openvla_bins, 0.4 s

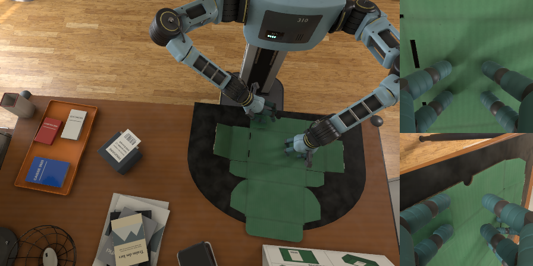R 279 -68 1016, 73 42 54, 62 -8 -78, 30, tips 19 -23 131, 19 23 131, -19 23 131, -19 -23 131. L 373 70 986, -8 33 94, -99 -17 -3, 29, tips 19 23 131, 19 -23 131, -19 -23 131, -19 23 131. Base. Camera 980, -2 -34 -94

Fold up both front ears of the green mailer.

122 123 116 129 122 130 69 128 128 128 128 128 128 128 128 128 128 128 128 131 123 111 127 123 127 81 128 128 128 128 127 128 128 128 128 128 128 128 128 128 128
